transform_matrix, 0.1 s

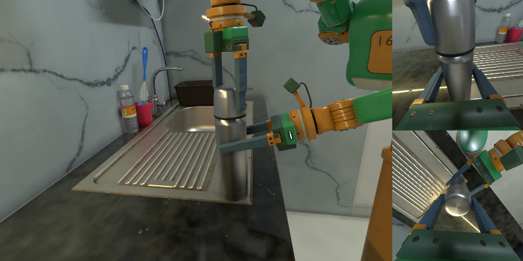R 454 -163 226, -2 0 -100, 3 100 0, 64. L 459 -167 136, 68 -68 -27, -71 -71 0, 64. Camera 743 213 342, -45 -82 -35, -86 50 -7
right matrix: -0.999 0.032 -0.015 0.454 0.032 0.999 0.000 -0.163 0.015 -0.001 -1.000 0.226; gripper: 0.064
left matrix: 0.187 -0.706 0.683 0.459 -0.191 -0.708 -0.680 -0.167 0.964 -0.003 -0.267 0.136; gripper: 0.064

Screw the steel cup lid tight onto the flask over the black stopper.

right matrix: -0.999 0.041 -0.017 0.453 0.041 0.999 0.001 -0.164 0.017 0.000 -1.000 0.226; gripper: 0.080
left matrix: 0.190 -0.703 0.685 0.459 -0.183 -0.711 -0.679 -0.166 0.965 0.003 -0.264 0.136; gripper: 0.054
